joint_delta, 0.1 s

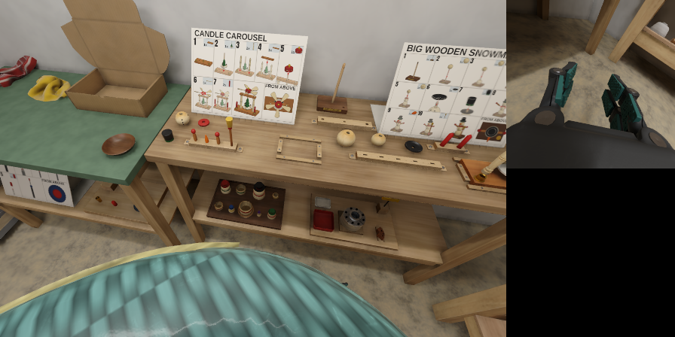R joints 25 3 80 45 -37 79 128, 596 -4 164, 87 -36 -34, -34 -93 13, 56. Torso joints 537. Base. Head 55 50. Camera 94 63 1381, 37 53 -77, 82 -57 0

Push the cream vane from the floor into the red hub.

R516518462526473456490500 B500500500 E500500
